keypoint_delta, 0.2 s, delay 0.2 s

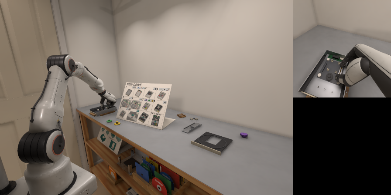R -383 376 1265, -34 90 26, 75 10 65, 19, tips 21 36 177, 22 90 178, 10 64 89, -14 61 80, -32 59 72. Base. Camera 419, -2 23 97, 100 7 0

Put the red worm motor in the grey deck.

R499521498508502504486501485t501515497i501490497m500500501r500500500l501500501 B500500500
